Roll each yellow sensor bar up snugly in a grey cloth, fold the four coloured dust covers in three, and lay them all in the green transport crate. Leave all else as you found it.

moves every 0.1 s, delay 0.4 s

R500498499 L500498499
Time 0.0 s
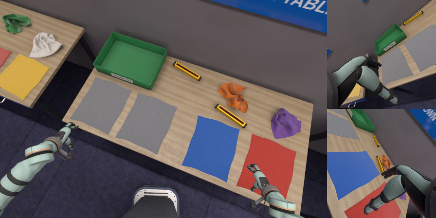C570 R600721245500600500503500600081t513490603i518589604m503590605e615626171 L400701289500600500497500400081t513510603i518411604m503411605e355661205

hold
R500498499e497494505 Le499501500
Re493488511 L499498499e499502500
Re491486514 Le499504501
Re490488511 Le498505501
R499497500e490492507 Le498505502
Re489494505 Le498506502
Re488495503 Le498507502
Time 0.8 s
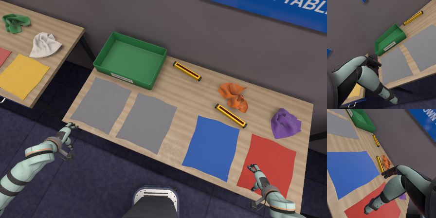C570 R600721244500600500503500600081t513490603i518589604m503590605e613622175 L400701289500600500497500400081t513510603i518411604m503411605e355662206

Re488497500 L500497498e498508502
Re487499499 Le498508502
Re486500498 Le498507503
Re486501497 Le499508503
Re486501497 Le499508503
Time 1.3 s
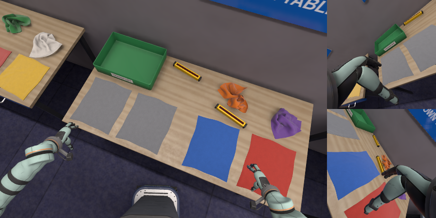C570 R600721245500600500503500600081t513490603i518589604m503590605e607619177 L400701289500600500497500400081t513510603i518411604m503411605e354666207

Re486502497 Le499508503
R500499498e487503496 Le499507502
Re488504497 L500499499e499507503
Re489503498 Le500506502
R500499499e491503499 L500499499e500505502
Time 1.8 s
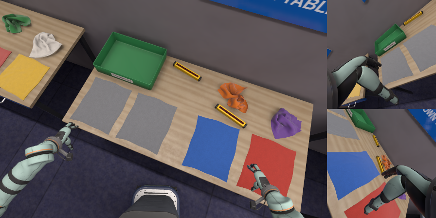C570 R600721245500600500503500600081t513490603i518589604m503590605e601620176 L400701289500600500497500400081t513510603i518411604m503411605e353670208

Re494503499 Le500505502
R500500499
Re498502501 Le500502501
hold
hold
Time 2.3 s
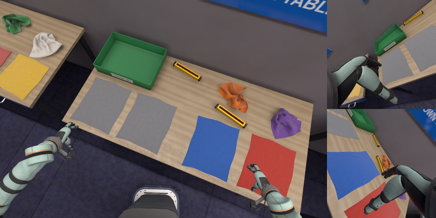C570 R600721245500600500503500600081t513490603i518589604m503590605e594622174 L400701289500600500497500400081t513510603i518411604m503411605e353674209

hold
hold
L500500499
hold
hold
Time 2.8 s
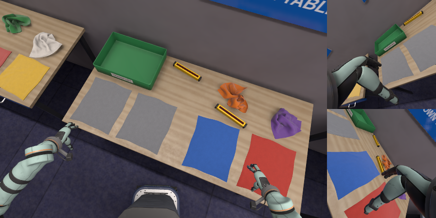C570 R600721244500600500503500600081t513490603i518589604m503590605e593622174 L400701289500600500497500400081t513510603i518411604m503411605e353674209

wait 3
Re498498504
Re498497505
Re496496506
R496499502t500505501i500495501m500494500
R489500507t500511501i500489501m500489500e508507501
R480502514i500488501m500488500e520520495
R468505520t500504501i500497501m500499500e531533497
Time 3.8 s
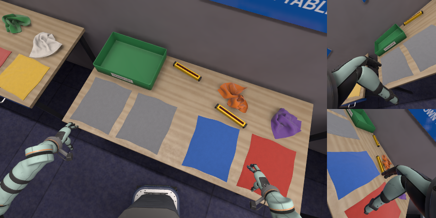C570 R600721244500600500503500600081t513490603i518589604m503590605e593622174 L400701289500600500497500400081t513510603i518411604m503411605e353674209

R462505523t500514501i500493501m500497500e530536507
R465503525t500504500i500497500m500496500e527537516
R466504525t500501499i500500499m500495500e530550519
R466503525t500498499i500501499m500496500e533573520
R467502524t500503500i500499500e527588525
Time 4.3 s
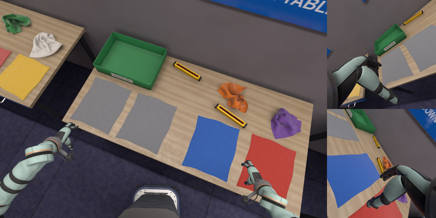C570 R590722252500600500503500600068t513499605i518579606m503580605e603633175 L400701289500600500497500400081t513510603i518411604m503411605e353674209

R467502525t501516499i500490500m500495499e513584536
R466503525t500501500i500500499m500499500
R464504525t500496499i500501499m500501500
R464503525t499491500
R465503524t500495500
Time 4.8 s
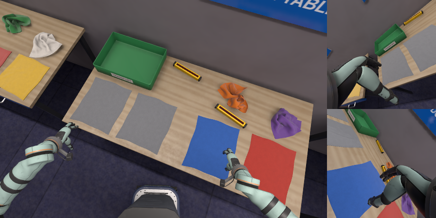C570 R571724266499600499504501600057t513505605i518575606m503575605e617671188 L400701289500600500497500400081t513510603i518411604m503411605e353674209

R466503523
R466503523
R466503524
R467503525
R467503524
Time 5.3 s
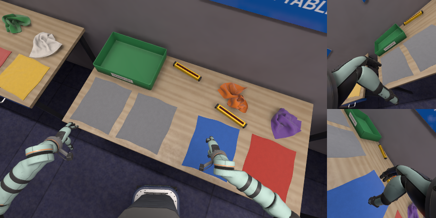C570 R552727281500600499504501600058t513504604i518574605m503575605e608691213 L400701289500600500497500400081t513510603i518411604m503411605e352674209

R467503524
R470503521
R478502516
R487501509
R496500503
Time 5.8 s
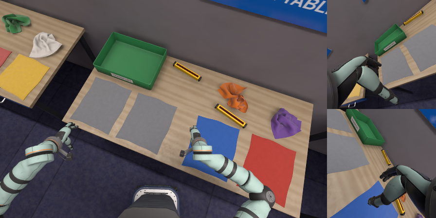C570 R533729295500600499503501600058t513504605i518574605m503575605e591698232 L400701289500600500497500400081t513510603i518411604m503411605e352674209

hold
hold
hold
hold
hold
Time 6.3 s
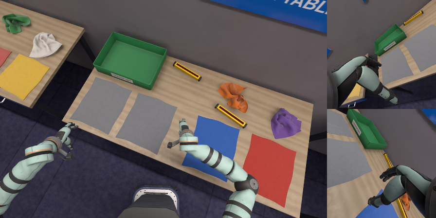C570 R524730302500600499503501600058t513504605i518574605m503575605e584699237 L399701289501600500497500400081t513510603i518411604m503411605e352674209

R501497498
hold
hold
hold
R501498499 L501499499
L501502499
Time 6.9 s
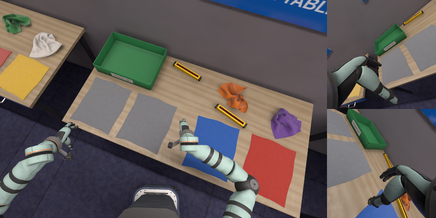C570 R524730302500600500503500600058t513504605i518574605m503575605e585699237 L399701289501600500497500400081t513510603i518411604m503411605e352674209

R501498499e500505502 L500505499e500500500
Re501507504 L500507499e500500500
Re501507506 L501509499e500504501
Re501506506 L501511499e500507501
R500497499e501507507 L500513499e500510501
Re502508508 L500515499e500511501
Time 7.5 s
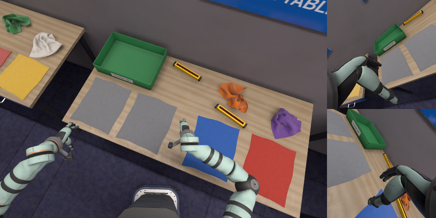C570 R524730302500600500503500600058t513504605i518574605m503575605e585701238 L399704289500600500497500400081t513510603i518411604m503411605e352674209

Re502509509 L501517499e500513502
R501497499e502509509 L501518499e500513502
Re502508509 L501519499499500500500e500513501
Re502507509 L500519498e500513501
Re501507510 L500519498e500513500
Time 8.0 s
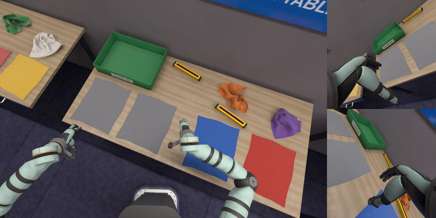C570 R524730302500600500503500600058t513504605i518574605m503575605e586705241 L400712289500600500497500400081t513510603i518411604m503411605e352679208

Re501508510 L500519498e500513501
Re501508510 L501518499e501512501
Re501507510 L501517499e501510500
R501499499e501507510 L500515498e502509499
Re501507510 L500513498e503507499
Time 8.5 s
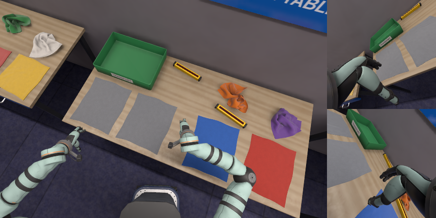C570 R524730302500600500503500600058t513504605i518574605m503575605e588709246 L399724289500600499497499400081t513510603i518411604m503411605e352685208

Re500506508 L500511498e503505499
Re500505506 L500508498e503503499
R500499498 L500506498501500500500e502502499
L501504497e502501500
R501500499
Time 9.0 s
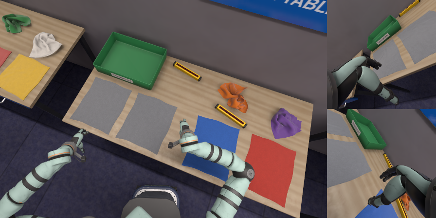C570 R524730302500600500503500600058t513504605i518574605m503575605e588712251 L400734289500600499497499400081t513510603i518411604m503411605e353687206

R501500499
hold
hold
B501500499
B505500493
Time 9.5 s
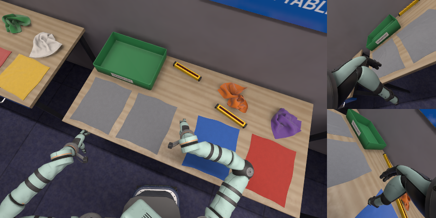C570 R524730302500600500503500600058t513504605i518574605m503575605e589713252 L400736289500600500497500400081t513510603i518411604m503411605e355686205

B512499481
B521497467
B530496454
B537495443
B542495435
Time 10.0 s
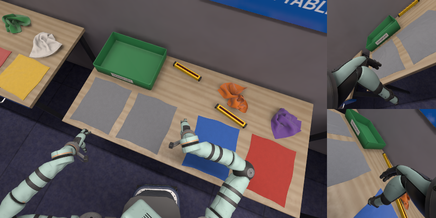C570 R528729302500600500506500600058t513504605i518574605m503575605e591713252 L403736293501600500494500400081t513510603i518411604m503411605e356686211

B546494430
B547493428
B547493428
B545493431
B541494437
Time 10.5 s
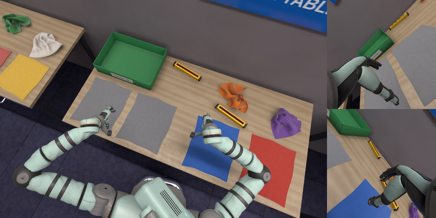C570 R561730310500600500528500596058t513504605i518574605m503575605e612713246 L437737329500600499472500404081t513510603i518411604m503411605e373687259

B535496445
B528497456
B521497469
B512499482
R499498498
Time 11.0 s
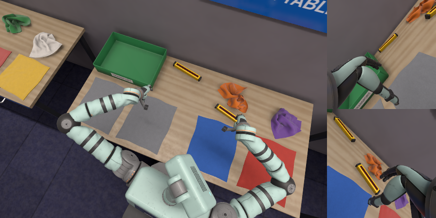C570 R600731309500600500551500586058t513504605i518574605m503575605e632713234 L485737358500600499449499414081t513510603i518411604m503411605e405686305

hold
hold
hold
hold
hold
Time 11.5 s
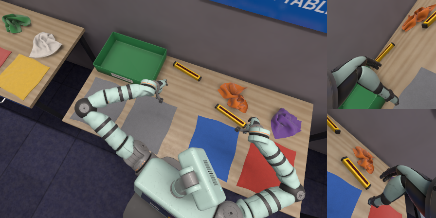C570 R609730307500600500556500583058t513504605i518574605m503575605e637713230 L497736363500600500444500417081t513510603i518411604m503411605e414685316

hold
hold
L498498498
hold
R500499502 L503499503t500495501i500505501m500505500
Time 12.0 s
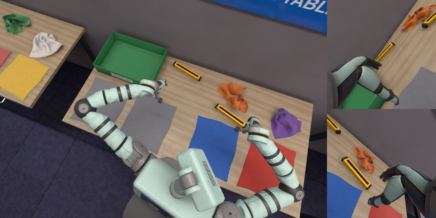C570 R609730307500600500556500583058t513504605i518574605m503575605e637713231 L497736363500600499444500417081t513510603i518411604m503411605e414686316

R499500507500501500500 L509499511t500490501i500510501m500511500
R498502513500502500500 L516500520t500489501i500512501m500512500
R498505518500503500500 L524501530501501500500t500494500i500505500m500510500
R498508521500503500500 L530504535t500496500i500504500m500505500
R499509520501502500500 L532505534501501500500i500501500m500501500
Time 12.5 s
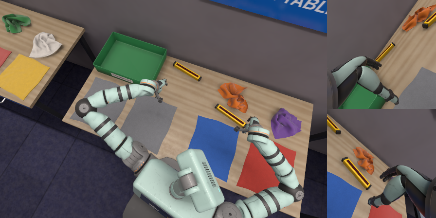C570 R609730308500600500556500583058t513504605i518574605m503575605e637713231 L498736364500600499444500417081t513508604i518414605m503413605e414688318

R499511518501502500500 L531506532t500489500i500507500m500503500
R498513517501502499500 L529507532502501500500t500497500i500502500m500501500
R498515517501502499500 L527509532t500492500i500505500m500504500
R498516516501502500500 L525511531t500503500i500499500m500499500
R499518515 L524513530m500499500
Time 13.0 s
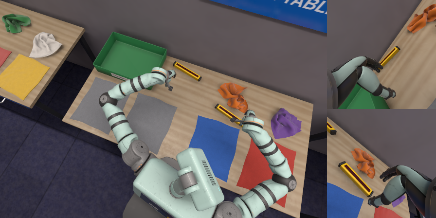C570 R608736320499600499561501579058t513504605i518574605m503575605e632717242 L514740383500600498443499418060t513497605i518424606m503424605e434716339

R500519514501501500500 L524514530i500498500m500499500
R500519512 L524514529
R500519511 L522515528
R500522511 L521518528
R499526510 L520523527
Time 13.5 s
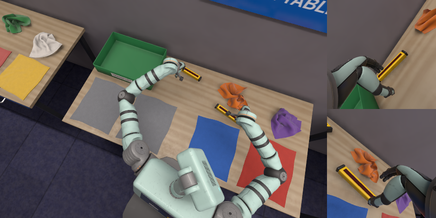C570 R608746330500600500563500577058t513504605i518574605m503575605e628723248 L529747401500600498442498419057t513495605i518426606m503425605e454724345

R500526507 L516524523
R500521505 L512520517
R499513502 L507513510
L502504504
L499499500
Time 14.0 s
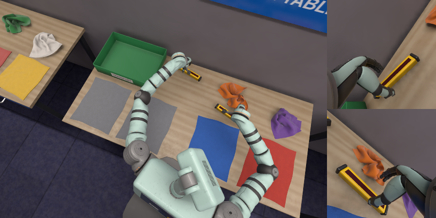C570 R608759336500600500563500577058t513504605i518574605m503575605e624731251 L540759416500600498442498419058t513496605i518426606m503426605e475727346

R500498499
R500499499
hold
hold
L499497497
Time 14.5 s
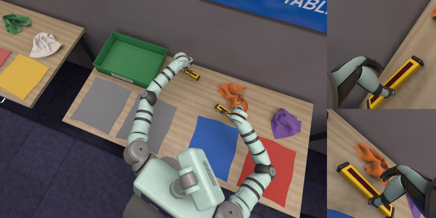C570 R608763337500600500563500577058t513504605i518574605m503575605e623733251 L542763419500600500442500418058t513496605i518426606m503426605e480727345

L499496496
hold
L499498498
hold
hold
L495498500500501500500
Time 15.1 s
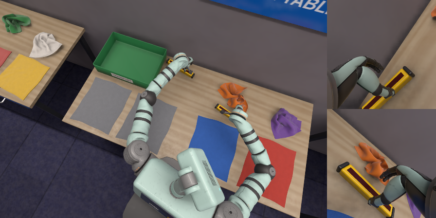C570 R608763337500600500563500577058t513504605i518574605m503575605e623733251 L542763419500600500442500419058t513496605i518426606m503426605e479728345

L489498503
R500500499500501500500 L483500507
R500502499 L479502509
R499505498 L481504509
R499506498 L484505507
R500507499 L489506504
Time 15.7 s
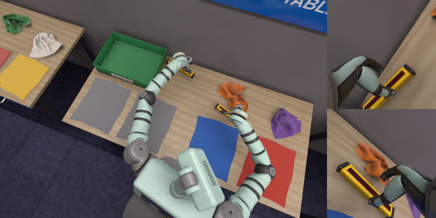C570 R608763337500600500564500577058t513504605i518574605m503575605e623733251 L539763420500600500441500419058t513496605i518426606m503426605e477727346

R500509499 L494508501
R500512498 L497512499
R500516498 L499516498
R500516499 L500516497
R499512499 L500513497
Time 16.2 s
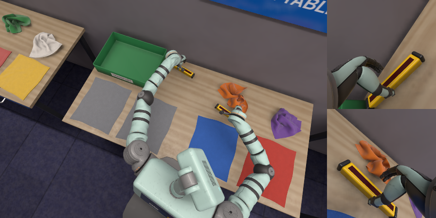C570 R608768337500600500564500577058t513504605i518574605m503575605e622736250 L531767425500600500441500419058t513496605i518426606m503426605e476728345

R499506498500500500500 L499507497
R500502498
hold
hold
L500498498
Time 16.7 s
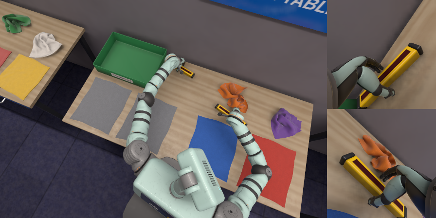C570 R608776337500600500564500577058t513504605i518574605m503575605e622740249 L531776425500600500441500419058t513496605i518426606m503426605e476732345

hold
Rt500504500i500495500m500496500 Lt500497500i500503500m500504500
Rt500505500i500494500m500495500 Lt500496500i500504500m500505500
Ri500494500m500495500 Lt500496500m500505500
Rt500504500i500494500m500495500 Lt500496500i500504500m500505500
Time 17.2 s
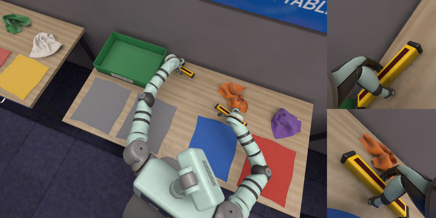C570 R608776337500600500564500577058t513504605i518574605m503575605e622740249 L531776425500600500441500419058t513496605i518426606m503426605e477732345

Rt500504500i500495500m500495500 Lt500496500i500504500m500505500
Rt500504500i500495500m500495500 Lt500496500i500504500m500505500
Rt500504500i500495500m500495500 Lt500496500i500505500m500505500
Rt500504500m500495500 Lt500496500i500505500m500505500
Rt500504500i500496500m500495500 Lt500496500i500505500m500505500
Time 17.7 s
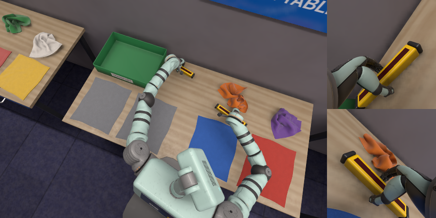C570 R608776337500600500564500577045t513510605i518566605m503568605e622740249 L531776425500600500441500419047t513491605i518431606m504433605e477732345

Rt500504500i500496500m500495500 Lt500496500i500506500m500505500
Rt500504500i500501500m500495500 Lt500496500i500506500m500500499
Rt500505500m500495500 Lt500495500i500506500m500499500
Rt500502500i500499500m500499500 Lt500495500i500502500
Rt501511498i500492499m500496499 Lt500493499i500506499m500504500
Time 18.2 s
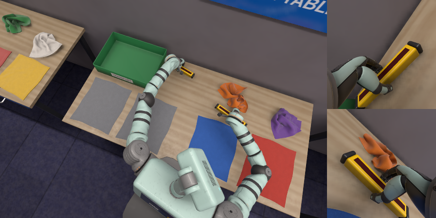C570 R608776337500600500564500577033t513515605i518560605m504561605e622740249 L531776425500600500441500419034t513485605i518438606m504439606e477732345

Rt501520495i500486497m500493497 Lt501485496i500512496m500507498
Rt502524493i499485496m500491497 Lt502477493i499517494m500510497
Rm500491497 Lt502476492i499517494
Rt502525493i499484496m500490497 Lt502475493i499518495m500508498
hold
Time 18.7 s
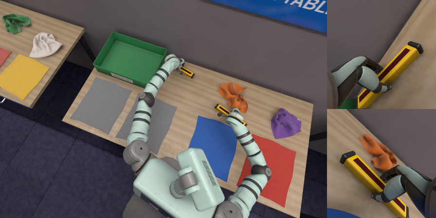C570 R608776337500600500564500577029t513518605i518559605m503559606e622740249 L531776425500600500441500419029t513482605i518441606m504441605e477732345

Rt502524492
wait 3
L499497497
hold
L500497497
hold
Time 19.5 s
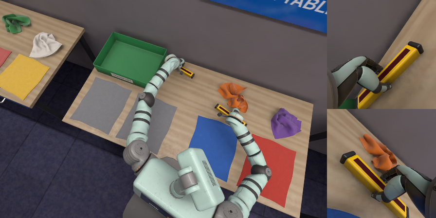C570 R608776337500600500564500577027t513518604i517558605m503558605e622740249 L531776425500600500441500419028t513482605i517442606m503442605e477732345

hold
R499488498 L501487496
R499478497 L502477494
R498471493 L501469489501500499500
R495470489 L498466482
R494473483 L493467471
R495479479 L490473461
